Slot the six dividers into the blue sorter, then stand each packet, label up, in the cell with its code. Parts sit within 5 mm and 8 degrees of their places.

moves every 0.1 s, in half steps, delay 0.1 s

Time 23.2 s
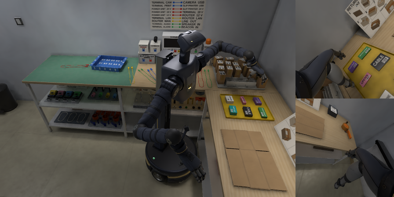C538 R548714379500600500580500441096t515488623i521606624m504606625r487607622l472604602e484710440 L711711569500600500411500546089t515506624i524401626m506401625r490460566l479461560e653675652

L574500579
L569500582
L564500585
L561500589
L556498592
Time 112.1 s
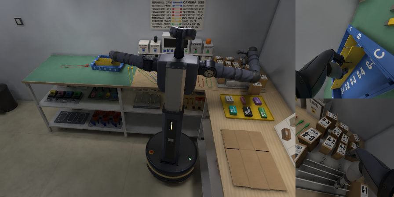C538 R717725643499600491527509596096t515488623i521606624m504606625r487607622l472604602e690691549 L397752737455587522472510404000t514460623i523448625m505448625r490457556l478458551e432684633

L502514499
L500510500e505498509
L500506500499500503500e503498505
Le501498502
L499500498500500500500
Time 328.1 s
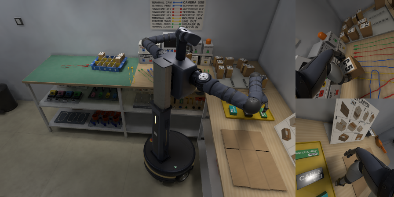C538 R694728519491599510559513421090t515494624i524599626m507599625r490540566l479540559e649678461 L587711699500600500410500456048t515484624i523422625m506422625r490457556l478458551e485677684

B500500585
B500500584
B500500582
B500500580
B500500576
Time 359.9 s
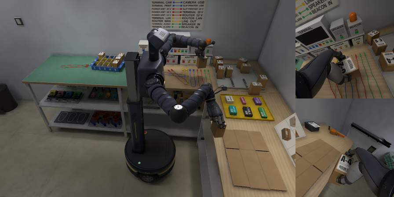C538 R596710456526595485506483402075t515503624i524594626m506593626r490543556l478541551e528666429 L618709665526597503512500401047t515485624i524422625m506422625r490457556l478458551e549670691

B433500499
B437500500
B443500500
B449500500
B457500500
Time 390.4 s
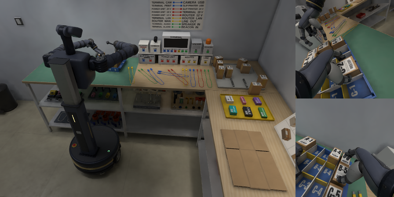C538 R412727744477595522521483596066t515506625i524588626m506588625r490540567l479539559e465674645 L365743733496597476402502522051t515487624i524421626m506421626r490457556l478458551e293689695

Lt500504500i500496500m500496500
Lt500504500i500495500m500495500r500502504l501502502
L500500500t500502500i500497500m500497500r500501503l500501503
R501500497 L500498500r500502507l500502506
R505500485 L500490500r500500504l500500504
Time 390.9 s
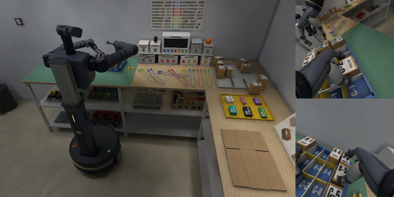C538 R412727744477595522521483596066t515506625i524588626m506588625r490540567l479539559e465674645 L365743733496597476402502522061t515491624i524416626m506416625r490458559l478460554e293689695

R509500469 L500480500t500499500r500500504l500500502
R518500445 L496464498500496500500r500500502l500500502e482474501
R526500423 L488452496500490500500r500500502
R530498411 L477456493502482499500
R530498407 L466468490503474501500r500501501l501500501
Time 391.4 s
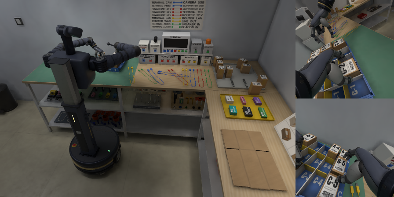C538 R416727731477595523522482596067t515506625i524588626m506588625r490540567l479539559e475675633 L363735733498597476401502517060t515491624i524416626m506416625r490459564l478460558e286684695

R529500410e543500420 L455480488503468501500r500501501
R528502415e537496422 L451486488502464499500
R522500435 L451492485502462499500r500500501l500501501
R513500457 L451492485503462501500
R506500480 L452494487503464501500
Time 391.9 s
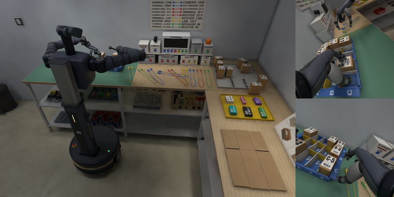C538 R423727711477595523522482596067t515506625i524588626m506588625r490540567l479539559e483675615 L352731730505598479401502486060t515491624i524416626m506416625r490460566l479461559e262680689

L451498488503464501500e433480466
L452498487501462502500e435472462
L452496487501462502500
L453496484503464501500
L453496484503464501500
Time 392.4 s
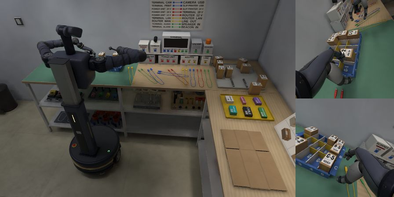C538 R424727709477595522521483596067t515506625i524588626m506588625r490540567l479539559e484675615 L339730726510598483412501453060t515491624i524416626m506416625r490460566l478461560e246674679

L452498487501462502500
L452498487501462502500
L454498486502462503500
L454496486502462503500
L454496486501464502500
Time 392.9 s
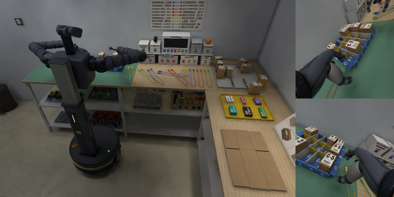C538 R424727709477595522521483596067t515506625i524588626m506588625r490540567l479539559e484675615 L327730723513599490433501426060t515491624i524416626m506416625r490460566l478461560e234672668

L454498486499464503500
L452498487499462503500e476496468
L452496487502462503500
L454496486502462503500
L457498487499466503500
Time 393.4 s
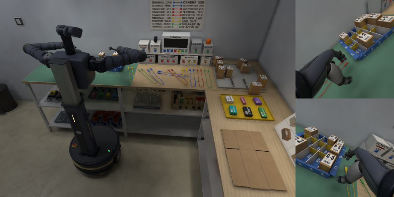C538 R424727709477595522521483596067t515506625i524588626m506588625r490540567l479539559e484675615 L314729719514599496462502408060t515491624i524416626m506416625r490460566l478461560e227672659

L473500491499478503500
L491500496
hold
hold
hold
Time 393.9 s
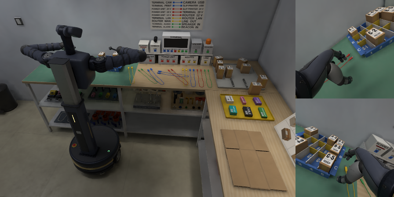C538 R424727709477595522521483596067t515506625i524588626m506588625r490540567l479539559e484675615 L310729718513599498475501403060t515491624i524416626m506416625r490460566l478461560e226673657

hold
L481498495500484500500
L462498488501470502500
L453498484499464503500
L451498485499462503500
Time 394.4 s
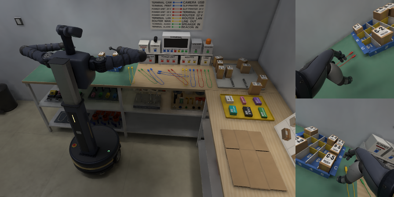C538 R424727709477595522521483596067t515506625i524588626m506588625r490540567l479539559e484675615 L303728716513599500492501400060t515491624i524416626m506416625r490460566l478461560e223674653

L452498487499462503500
L455498488499462503500
L455498488499462505500
L454496486499464505500
L454496486499464503500
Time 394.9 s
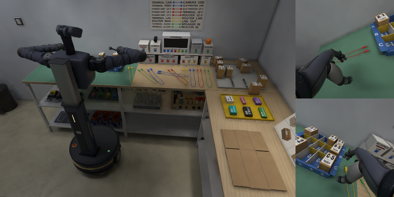C538 R424727709477595522521483596067t515506625i524588626m506588625r490540567l479539559e484675615 L290728713509600503526501404060t515491624i524416626m506416625r490460566l478461560e221675648

L454498486499462503500
L455498488498462504500
L455498488498464504500
L455498488498464504500
L454498486497462502500
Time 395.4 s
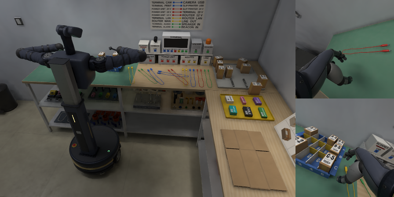C538 R424727709477595522521483596067t515506625i524588626m506588625r490540567l479539559e484675615 L278727709505600505557501418060t515491624i524416626m506416625r490460566l478461560e219676646

L453496489497462502500
L453496489498462504500
L455498488498464504500
L455498488497464502500
L454498486497462502500
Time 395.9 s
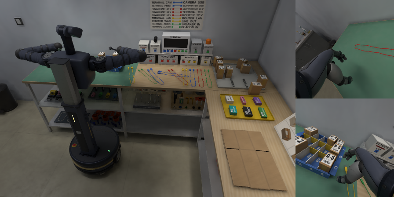C538 R424727709477595522521483596067t515506625i524588626m506588625r490540567l479539559e484675615 L266726706502600504582500442060t515491624i524416626m506416625r490460566l478461560e219676643

L452498487498462501500
L453498489498462501500
L453496489497462502500
L454496486497464502500
L455498488497464502500
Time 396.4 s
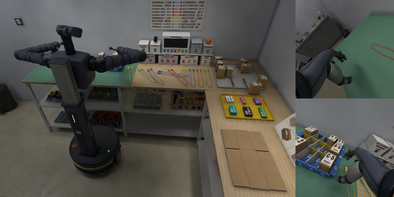C538 R424727709477595522521483596067t515506625i524588626m506588625r490540567l479539559e484675615 L253725702500600502597500474060t515491624i524416626m506416625r490460566l478461560e218677641

L455498488496464500500
L459498490497468499500
L470498493498476501500e499496494
L480498494498482501500e501496497
L491500496e502498499
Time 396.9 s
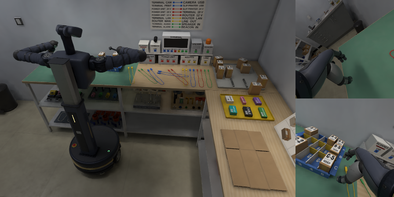C538 R424727709477595522521483596067t515506625i524588626m506588625r490540567l479539559e484675615 L244725700500600500600500500060t515491624i524416626m506416625r490460566l478461560e217676639

hold
Le501500502
L500498500e501500502
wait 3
B500500495
B500500487
B500500476
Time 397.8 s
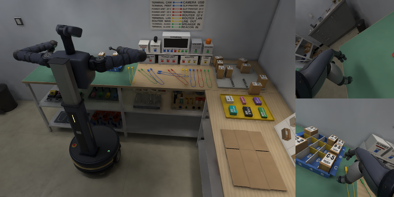C538 R425727708477595522522483596067t515506625i524588626m506588625r490540567l479539559e484675613 L244725700500600500600500500060t515491624i524416626m506416625r490460566l478461560e218676641

R503500498 L503498501e501498502 B500500467
Le501498502 B500500458
L503500501e502500503 B500500450
Le501500502 B500500443
R502500499 Le501500502 B500500436
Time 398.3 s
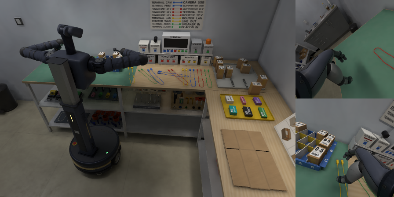C538 R442727695481595525536483592067t515506625i524588626m506588625r490540567l479539559e487675590 L263725714500600500599500485060t515491624i524416626m506416625r490460566l478461560e229676661

R502500499500502500500 Le501500502 B500500430
L502498499e501500502 B500500425
Le503500501 B500500421
L502500499e502500499 B500500418
Le502500499 B500500417
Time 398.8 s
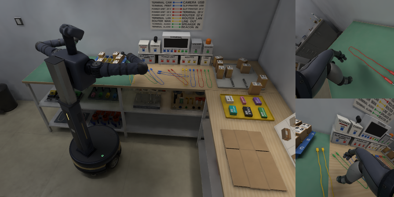C538 R469727666489595530560483578067t515506625i524588626m506588625r490540567l479539559e483675551 L301725732500600500591500459060t515491624i524416626m506416625r490460566l478461560e255676691

R501498497 Le503500501 B500500417
L500500500e502500499 B500500417
Le500500500 B500500419
Le498500501 B500500422
R498500501 Le499500498 B500500426
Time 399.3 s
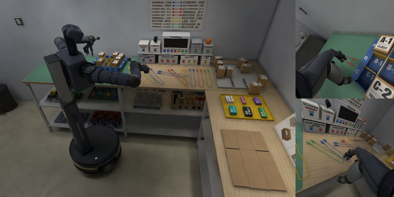C538 R488727625498595532581483557067t515506625i524588626m506588625r490540567l479539559e467675511 L348725739500600500575500434060t515491624i524416626m506416625r490460566l478461560e291676713

Le497500499 B500500431
Le500500500 B500500437
Le500500500 B500500445
L498500501e499500498 B500500452
R499500503 Le496500498 B500500461
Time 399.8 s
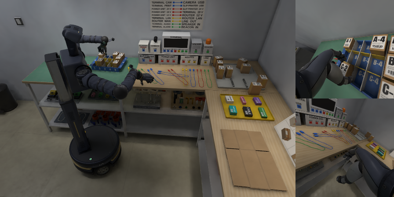C538 R494727591505595532592483536067t515506625i524588626m506588625r490540567l479539559e448675487 L384725734500600500557500418060t515491624i524416626m506416625r490460566l478461560e321676722

L497500502e496500498 B500500470
Le497492499 B500500480
B500500489
R499500503500498500500 L497500499e497506499
B500500498
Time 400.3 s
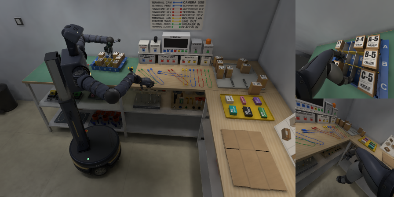C538 R494727578508595531594483529067t515506625i524588626m506588625r490540567l479539559e442674480 L396725731500600500550500413060t515491624i524416626m506416625r490460566l478461560e330676724

B500500497
B500500496
B500500494
B500500492
B500500491
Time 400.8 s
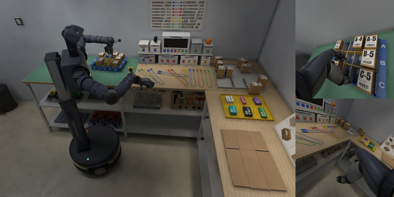C538 R493727577508595531594483528067t515506625i524588626m506588625r490540567l479539559e440675478 L398725730500600500549500413060t515491624i524416626m506416625r490460566l478461560e333676724

B500500490
B500500488
B500500487
B500500486
B500500485
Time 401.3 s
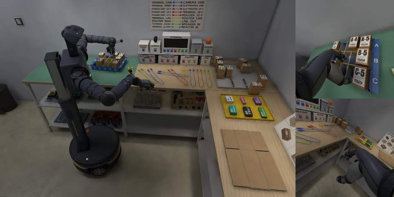C538 R493727571510595530596483524067t515506625i524588626m506588625r490540567l479539559e435675474 L404725728500600500545500411060t515491624i524416626m506416625r490460566l478461560e339676724

B500500484
B500500484
B500500483
B500500482
B500500482
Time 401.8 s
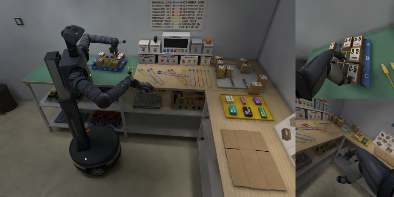C538 R492727562511595530597483518067t515506625i524588626m506588625r490540567l479539559e428675469 L413725724500600500540500408060t515491624i524416626m506416625r490460566l478461560e348676725

B500500482
B500500482
B500500482
B500500482
B500500483
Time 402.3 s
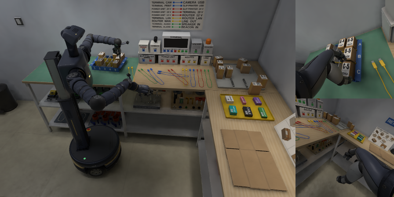C538 R490727552513595529598483511067t515506625i524588626m506588625r490540567l479539559e420675464 L422725719500600500533500406060t515491624i524416626m506416625r490460566l478461560e357676724

B500500483
B500500484
B500500484
B500500485
B500500486
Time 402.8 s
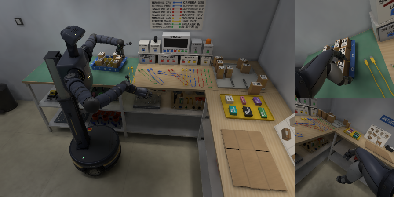C538 R488727543515595528598483505067t515506625i524588626m506588625r490540567l479539559e413675460 L430725714500600500528500404060t515491624i524416626m506416625r490460566l478461560e365676723

B500500488
B500500489
B500500490
B500500491
B500500493
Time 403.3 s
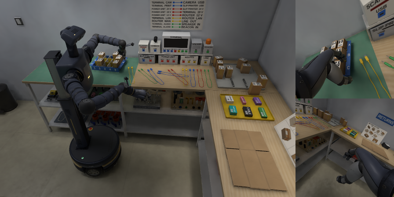C538 R486727537516595527598483501067t515506625i524588626m506588625r490540567l479539559e408675457 L436725711500600500523500403060t515491624i524416626m506416625r490460566l478461560e371676722

B500500494
B500500495
hold
hold
hold
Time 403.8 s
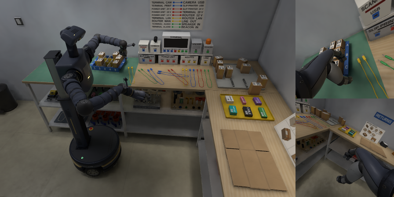C538 R485727535517595527598483500067t515506625i524588626m506588625r490540567l479539559e406675456 L438725709500600500522500402060t515491624i524416626m506416625r490460566l478461560e373676722

hold
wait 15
B500500494
B500500481
R499500498 Le502498499 B500500466
R500500496 L502498496e503498501 B500500452
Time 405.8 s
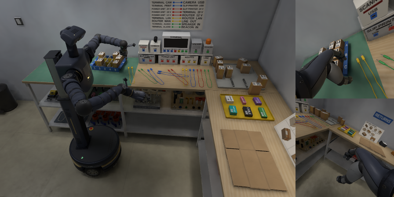C538 R484727531518595526598483497067t515506625i524588626m506588625r490540567l479539559e401675454 L441725706500600500519500402060t515491624i524416626m506416625r490460566l478461560e377676721

Le503500498 B502500435
R496500498 L499500498e502500499 B505500419
R499500498 L502500499e502500499 B509501405
L509500495500502500500e504498500 B510502395
Le503492498 B502502411
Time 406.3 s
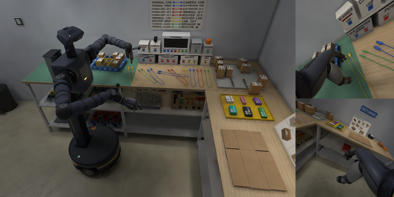C538 R468727501523595522595482475067t515506625i524588626m506588625r490540567l479539559e368675444 L466725682500600499497499400060t515491624i524416626m506416625r490460566l478461560e412676708

B497502423
L486496508 B495502434
L489498509 B495502446
B497502459
R509504499 B499502471
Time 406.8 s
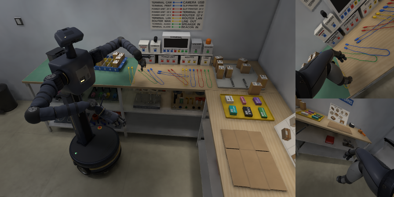C538 R443727473528595516586482452067t515506625i524588626m506588625r490540567l479539559e334674443 L486724648500600500471500404060t515491624i524416626m506416625r490460566l478461560e438675690

L503502501 B500502484
R502498503 L496500505500498500500e497508502 B502502495
B506502501
L502500503 B512502502
B519502501
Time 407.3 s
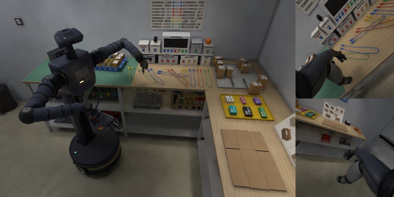C538 R442727470529595515584482449067t515506625i524588626m506588625r490540567l479539559e336675442 L489725644500600500469500405060t515491624i524416626m506416625r490460566l478461560e441676688

B525501498
B530501495
B535501495
B540500498
B545500498
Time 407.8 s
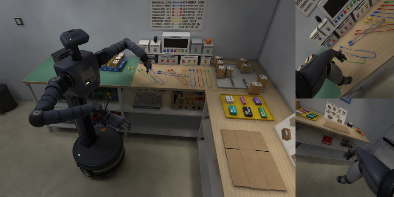C538 R460727466528595516586482453067t515506625i524588626m506588625r490540567l479539559e356675433 L501725642500600500473500404060t515491624i524416626m506416625r490460566l478461560e452676683

B551500500
R502502499 B555499503
B559499504
B563499508
L500500500 B566499510
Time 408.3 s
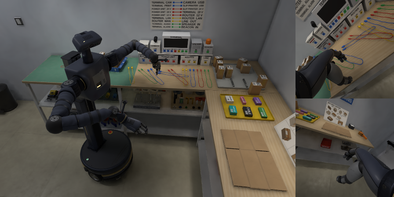C538 R489727456527595517588483456067t515506625i524588626m506588625r490540567l479539559e388675420 L524725634500600500477500403060t515491624i524416626m506416625r490460566l478461560e474676673

B568499512
B571499514
B573499516
B574499518
B575499520
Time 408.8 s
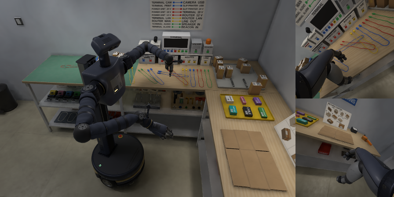C538 R529727446526595518590483461067t515506625i524588626m506588625r490540567l479539559e429675404 L554725625500600500482500402060t515491624i524416626m506416625r490460566l478461560e502676661

L498500501e498500501 B576500521
Le498500501 B575500522
Le498500501 B574500521
Le500500500 B573500519
Le500500500 B572500520
